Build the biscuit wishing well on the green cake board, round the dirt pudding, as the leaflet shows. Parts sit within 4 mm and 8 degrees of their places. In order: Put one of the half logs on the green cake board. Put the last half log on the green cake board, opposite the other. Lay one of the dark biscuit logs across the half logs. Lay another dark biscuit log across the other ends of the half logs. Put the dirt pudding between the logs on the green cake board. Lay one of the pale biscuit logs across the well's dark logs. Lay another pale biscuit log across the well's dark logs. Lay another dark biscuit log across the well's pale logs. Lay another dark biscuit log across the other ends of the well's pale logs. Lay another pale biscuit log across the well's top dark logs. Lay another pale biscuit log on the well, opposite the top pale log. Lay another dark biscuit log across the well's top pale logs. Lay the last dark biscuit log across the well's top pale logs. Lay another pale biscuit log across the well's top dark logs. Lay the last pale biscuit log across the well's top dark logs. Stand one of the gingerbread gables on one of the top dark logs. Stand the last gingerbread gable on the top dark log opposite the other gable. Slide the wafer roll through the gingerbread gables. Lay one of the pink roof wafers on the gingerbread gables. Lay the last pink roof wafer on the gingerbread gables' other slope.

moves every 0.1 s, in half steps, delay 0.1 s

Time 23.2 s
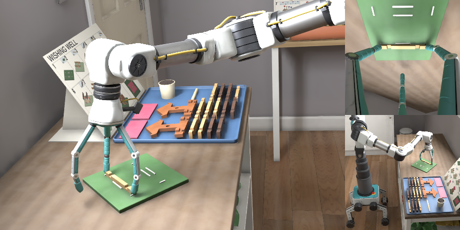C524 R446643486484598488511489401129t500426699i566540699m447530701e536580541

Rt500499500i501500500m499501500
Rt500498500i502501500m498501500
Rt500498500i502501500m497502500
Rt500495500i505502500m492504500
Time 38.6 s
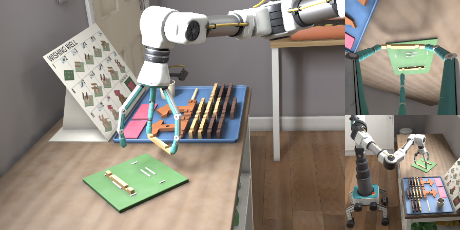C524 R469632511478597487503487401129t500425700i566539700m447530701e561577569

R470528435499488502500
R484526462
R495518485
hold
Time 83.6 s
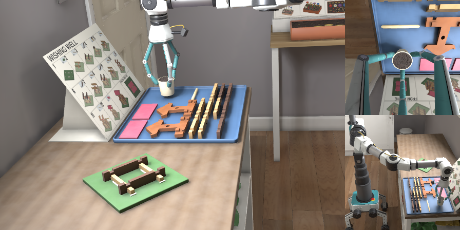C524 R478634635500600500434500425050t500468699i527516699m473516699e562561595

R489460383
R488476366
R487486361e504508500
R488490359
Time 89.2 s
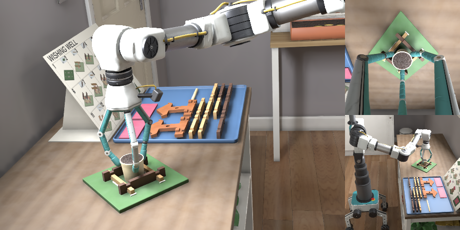C524 R461637497500600500434500425054t500466699i529517699m471517699e533573554

Rt500494500i505503500m495503500
Rt500491500i508505500m492505500
hold
hold
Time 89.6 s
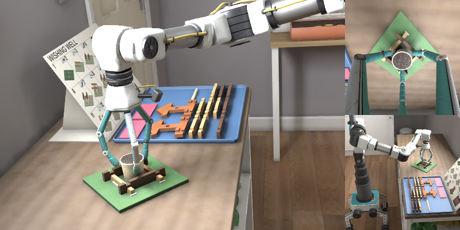C524 R461638497500600500434500425070t500458699i535521699m464521699e533574554

hold
hold
R503484499t500497501i503502501m497502501
R504470505t500491501i508504501m492504501
R513450524501500503500t500487500i512507500m488507500
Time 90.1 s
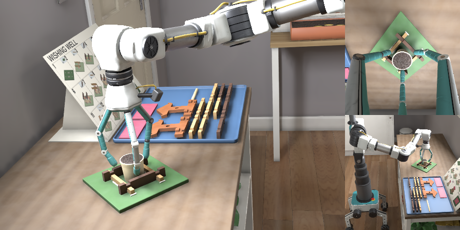C524 R461637497500600500434500425078t500454700i539523700m461523700e533573554

R525440548501500506500t500485500i514508500m486508500
R540448581502500508500t500484500i515508500m485508500e540482588
R550464606503500511500t500484500i515508500m485508500
R559482623503500511500t500484500i514508500m486508500
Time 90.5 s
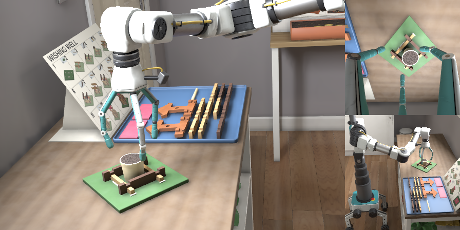C524 R465628506496600501434498425120t500433700i558533700m442533700e536571562

R560494628503500514500t500489500i510506500
R562502629503500514500
R562504629503498514500m498501499
R562504629503500514500m499501499
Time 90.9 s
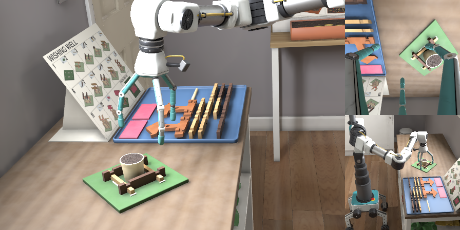C524 R474628527488599502435494424147t500420700i570540700m431539700e550571582

R563504627503500514500
R563508627504500512500e622482589
R560512624503500511500
R551520611503500511500
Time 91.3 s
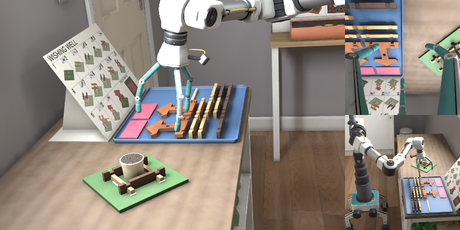C524 R484629549480598504436490424148t500420700i570540700m430540699e569570598

R543530590502500508500
R530532558503500507500
R516528531
R506518509
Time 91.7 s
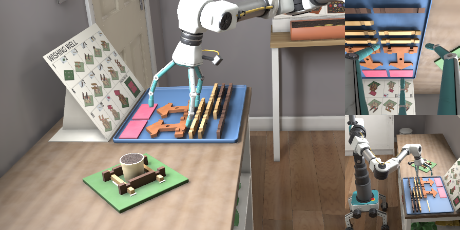C524 R490634563475597505436487424148t500420700i570540700m430540699e585568607

hold
R501502498500500500500
hold
hold
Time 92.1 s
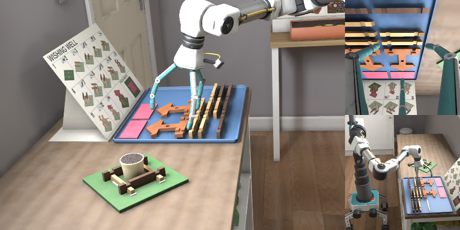C524 R490636564475597505436487424148t500420700i570540700m430540699e587569607

hold
R502496497
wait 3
R501506498
R501514498
R504526498
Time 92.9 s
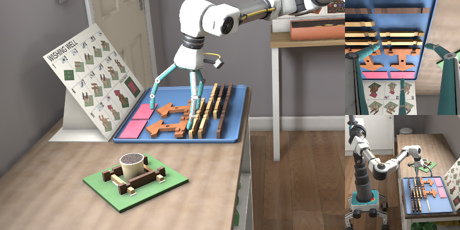C524 R490636564475597505436487424148t500420700i570540700m430540699e587569607

R502530497
R502528497
R501518498
R501508498
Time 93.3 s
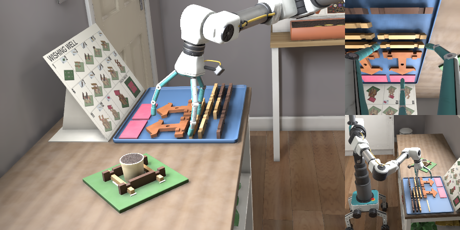C524 R490641564475597505436487424148t500420700i570540700m430540699e587570607

hold
hold
Rt500502500i499500500m503498500
Rt500508500i494497500m508496500
Rt500511499i491495499m511494500
